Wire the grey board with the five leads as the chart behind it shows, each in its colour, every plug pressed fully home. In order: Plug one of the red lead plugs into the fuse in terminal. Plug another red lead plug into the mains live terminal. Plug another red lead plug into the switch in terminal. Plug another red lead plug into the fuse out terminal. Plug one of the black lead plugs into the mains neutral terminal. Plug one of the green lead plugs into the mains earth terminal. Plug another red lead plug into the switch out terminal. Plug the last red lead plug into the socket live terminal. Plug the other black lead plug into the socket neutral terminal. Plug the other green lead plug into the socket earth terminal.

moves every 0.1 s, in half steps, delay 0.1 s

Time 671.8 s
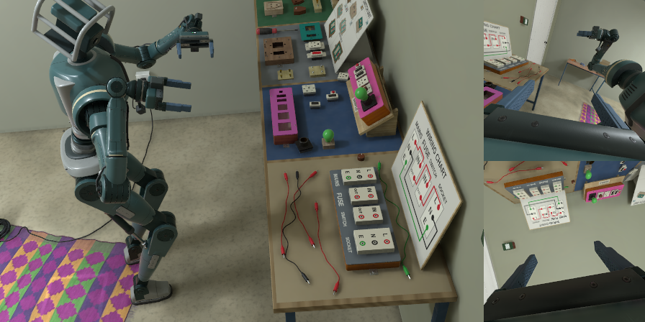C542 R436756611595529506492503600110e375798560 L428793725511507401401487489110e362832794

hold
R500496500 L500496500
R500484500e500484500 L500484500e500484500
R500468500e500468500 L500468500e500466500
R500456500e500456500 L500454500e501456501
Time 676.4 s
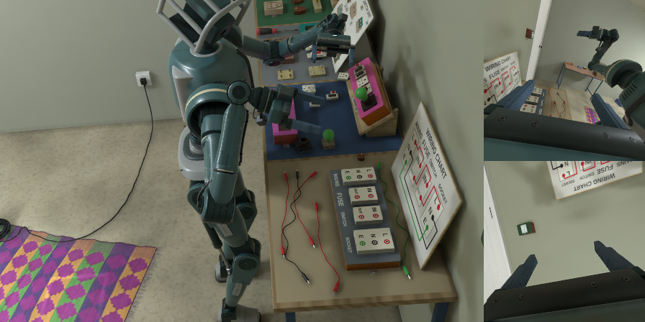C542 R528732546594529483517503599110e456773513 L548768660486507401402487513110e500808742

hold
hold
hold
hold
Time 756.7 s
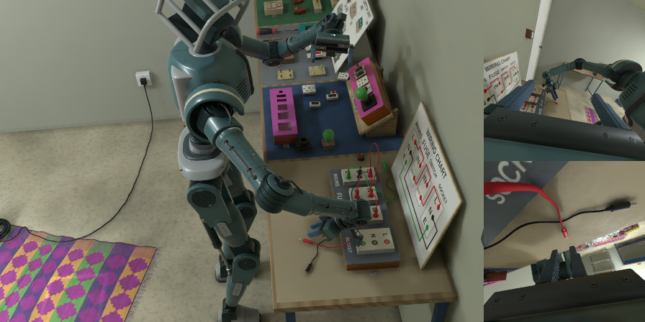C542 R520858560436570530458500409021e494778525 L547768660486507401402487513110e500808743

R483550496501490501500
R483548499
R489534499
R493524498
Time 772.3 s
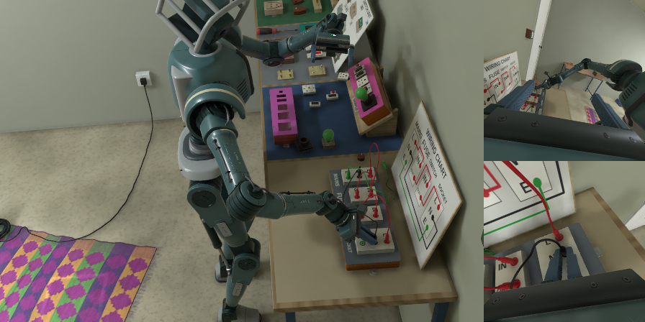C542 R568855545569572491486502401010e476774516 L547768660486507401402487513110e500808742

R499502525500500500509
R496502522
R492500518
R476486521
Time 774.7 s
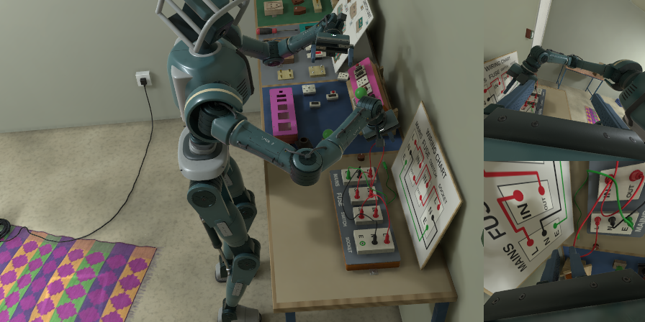C542 R589821620535589529408539493019e518776549 L547768660486507401402487513110e500808742

R534584577531540531500
R521598562528540531500
R509604546525536528500
R499588525516524518500
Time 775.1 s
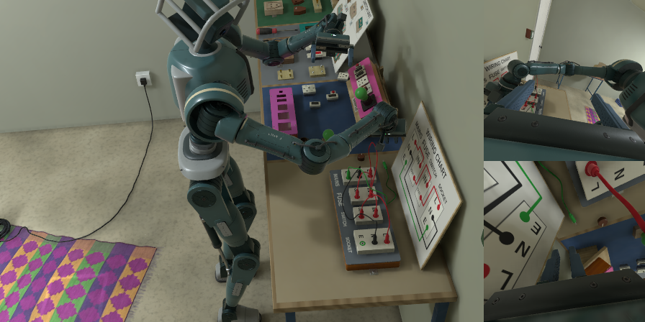C542 R596838638523588541405512528019e524787568 L547768660486507401402487513110e500808742

R495562507507510507500
R496534498
hold
hold
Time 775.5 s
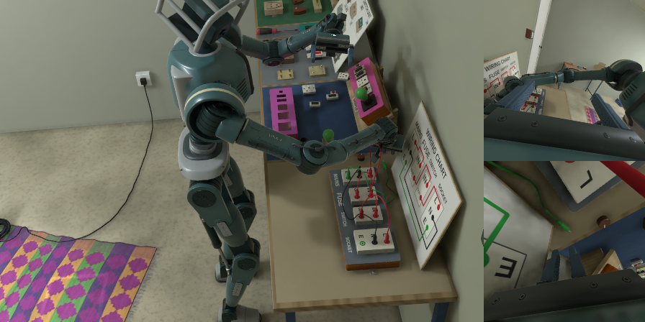C542 R595852642519587546408500539019e523794575 L547768660486507401402487513110e500808742

hold
R496514498500488492505
R490532498501476483500e489514485
R487544498500472479500
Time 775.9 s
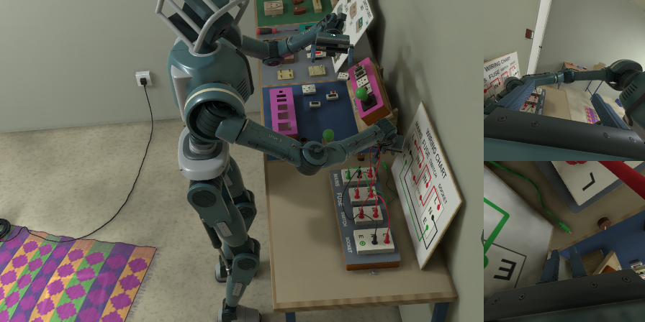C542 R595854642520586547407503536024e522795574 L547768660486507401402487513110e500808742

R489548499498474480500
R493546501501484489500
R499538501500494497500
R499528499
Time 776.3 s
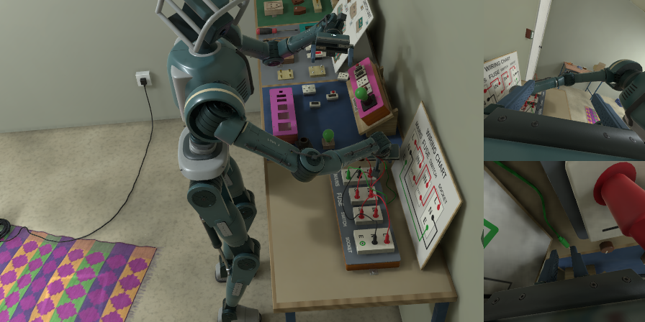C542 R593864642523583551403515519024e519800573 L547768660486507401402487513110e500808742

R499518501500504503500
R497508500502522517500
R493502501503536530500
R494506500500528521500
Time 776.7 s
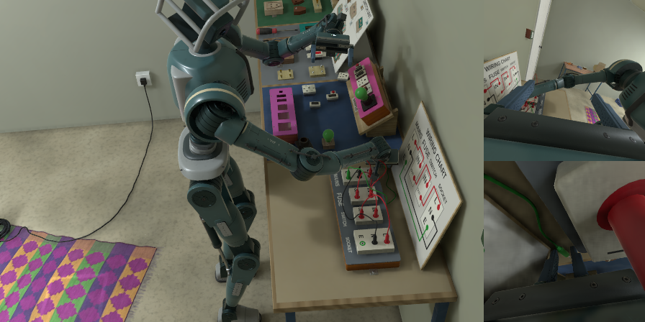C542 R593868642522584550403512522024e519801576 L547768660486507401402487513110e500808742

R497510500
R497510500
hold
hold
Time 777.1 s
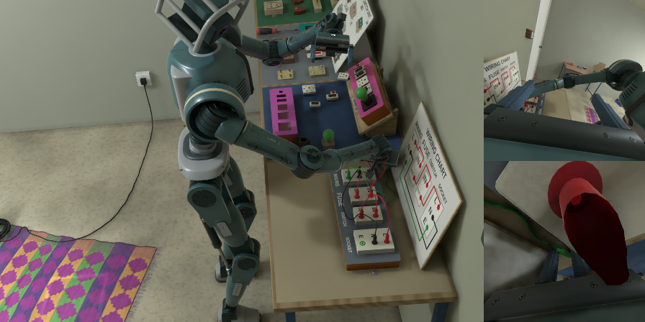C542 R592869642519586548407500537024e520801578 L547768660486507401402487513110e500808742

hold
R497506500499498501476
hold
R499504499500500500500
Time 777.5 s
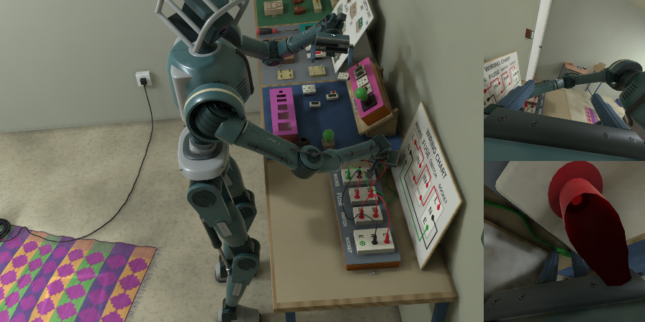C542 R592869642519586548407500537023e520800578 L547768660486507401402487513110e500808742

hold
hold
hold
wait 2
R504480502
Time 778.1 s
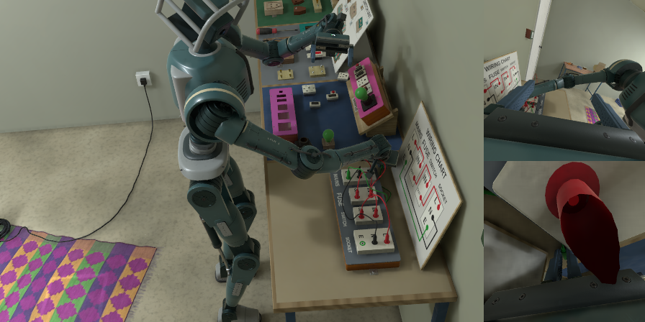C542 R591869642519586548407500537010e520801577 L547768660486507401402487513110e500808742

R506452503
R508414503499498499500e516462470
R506390497497496497500e516450461
R502378485488490489500e512444454
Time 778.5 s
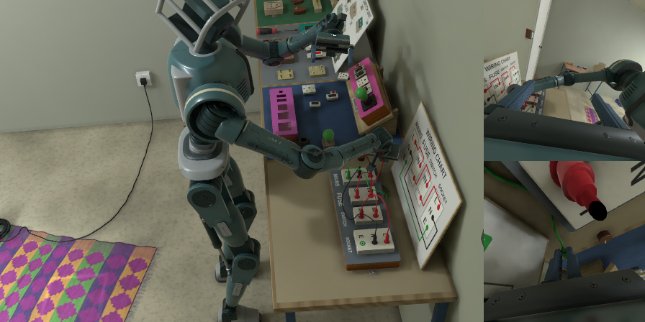C542 R592858643519586547407501536010e521796574 L547768660486507401402487513110e500808742

R497378470480484481500e510440448
R490390453474480477500e502440442
R483396440470478476500e493442439
R476408422466476474500e485442433
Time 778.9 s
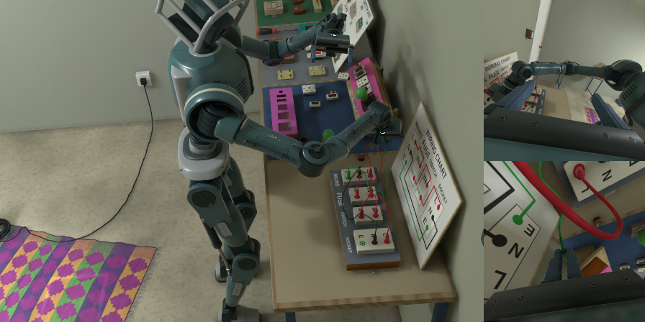C542 R592832636527589537405518525010e523783562 L547768660486507401402487513110e500808742

R469420409460474474500
R464436400459472475500
R460448393456470475500
R458464385453470478500
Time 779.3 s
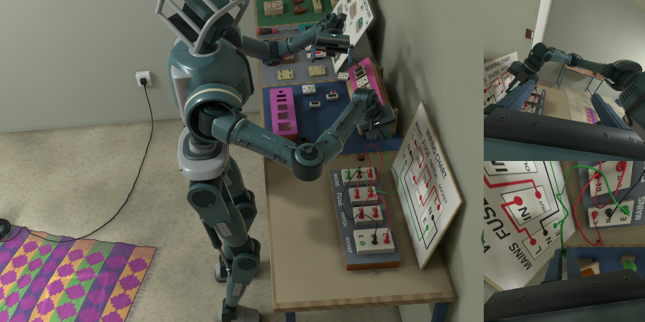C542 R585814616541590518409542498010e517772546 L547768660486507401402487513110e500808742

R455476382450472480500e437470430
R454488380449472482500e430476434
R452500379447472483500e418482434
R454514380447474486500
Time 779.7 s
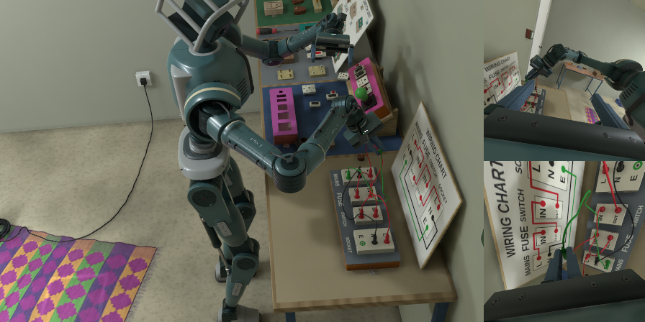C542 R576808590555584497422550462010e503765529 L547768660486507401402487513110e500807742

R455526384447476489500
R456542389445478490500
R458554397445480490500
R465570410447482492500
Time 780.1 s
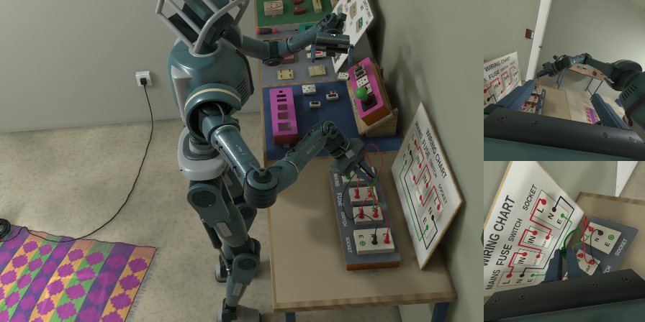C542 R566814564566571476437535430010e484765518 L547768660486507401402487513110e500808742

R470586422449484495500
R478600439453486496500
R484602461460490498500e524532511
R493586480475494499500
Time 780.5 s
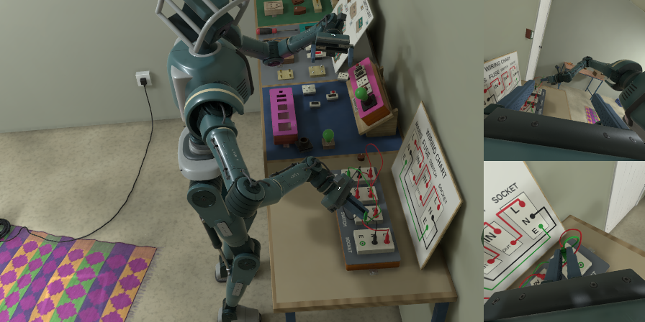C542 R560832547574555461449509415010e476770515 L547768660486507401402487513110e500808742

R499560493
R499532499
R500508500500500500500
hold
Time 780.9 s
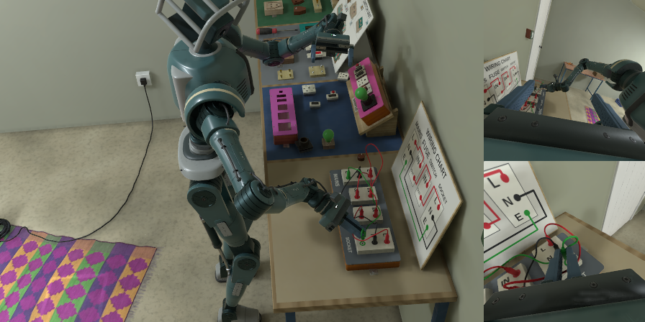C542 R559847545575550457451500413010e481775518 L547768660486507401402487513110e500808742

hold
hold
hold
hold
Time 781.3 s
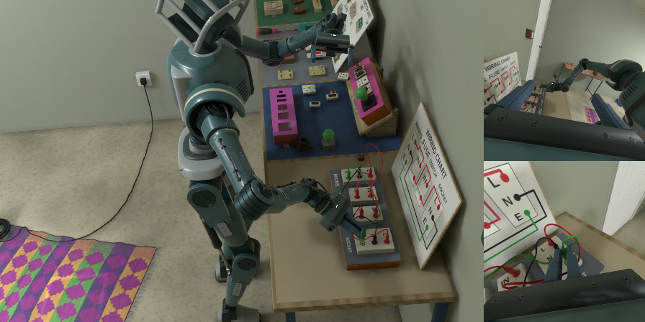C542 R559847545575550457451500413010e481775518 L547768660486507401402487513110e500808742

hold
R500506500503498500500
R499510499504496502500
R500512497
R500510500
R500510500
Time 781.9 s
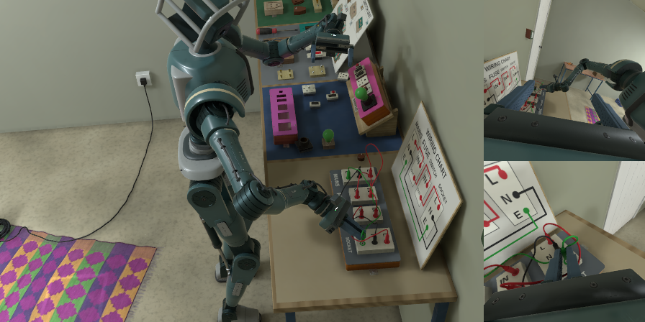C542 R559848544576551460452501412010e480775518 L547768660486507401402487513110e500808742

R499512499501500501500
hold
hold
hold
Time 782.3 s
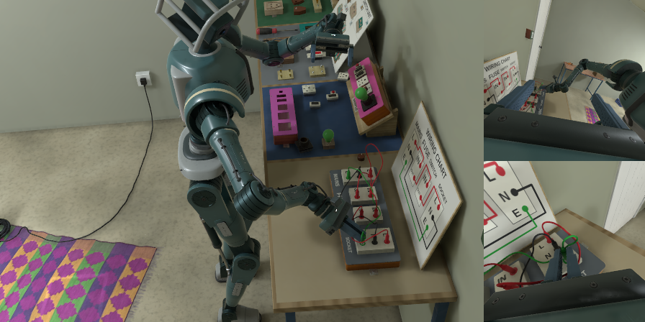C542 R559850544576551460452501412010e481776518 L547768660486507401402487513110e500808742

R496520498501500504500
R493532498501500507500
R490538498502500509500
R489544497505500512500
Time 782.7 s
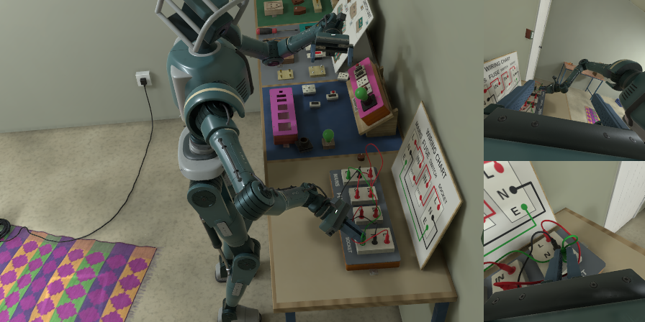C542 R559851544576551459453501412010e481777518 L547768661486507401402487513110e500808742

R487548498505500514500
R487550498
R486544496505500514500
hold
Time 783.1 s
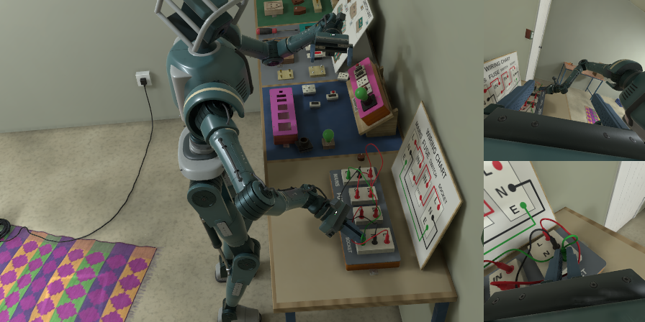C542 R559852544576551459452501412010e482778519 L547768661486506401402487513110e500808742

hold
R492528497504500510500
R496512498503500506500
R499504499503500503500
R501498499501500501500
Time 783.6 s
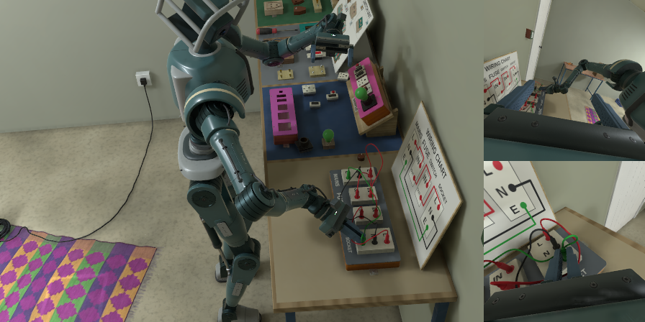C542 R559852544576551460453501412010e481778519 L547768660486507401402487513110e500808742

R501496499500500500500
hold
hold
R500500500500500500500
hold
